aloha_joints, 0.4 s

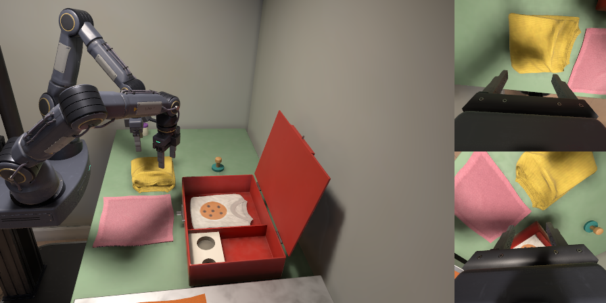R joints 8 43 42 89 -45 73 -101, 489 -83 171, -1 5 -100, 52 85 4, 67. L joints -40 26 -16 114 -19 50 38, 378 86 153, 3 4 -100, 0 -100 -4, 94. Torso joints 487. Base. Camera 493 -1103 815, 18 84 -51, 98 -16 7
[-0.697, 0.451, -0.272, 1.994, -0.330, 0.877, 0.670, 0.85, 0.148, 0.751, 0.736, 1.560, -0.782, 1.269, -1.766, 0.61, 0.487, 0.000, 0.000, 0.000]

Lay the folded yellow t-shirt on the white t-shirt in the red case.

[-0.778, 0.503, -0.266, 2.027, -0.349, 0.830, 0.787, 0.80, 0.167, 0.841, 0.776, 1.495, -0.822, 1.285, -2.014, 0.65, 0.486, 0.000, 0.000, 0.000]
